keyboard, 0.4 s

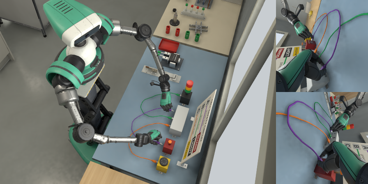R 150 1633 745, 49 86 -17, 33 0 95, 2, tips 17 35 124, 16 58 126, 7 45 63, -10 43 55, -22 42 51. L 239 1634 988, 48 86 -19, 38 0 93, 2, tips 15 -35 123, 16 -58 124, 7 -45 63, -10 -44 56, -22 -42 51. Base. Camera 1681, 1 82 57, 100 -2 0

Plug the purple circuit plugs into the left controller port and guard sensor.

R> d6 f1 w2 x1 thumb -1 0 0 L> d7 f1 s2 x2
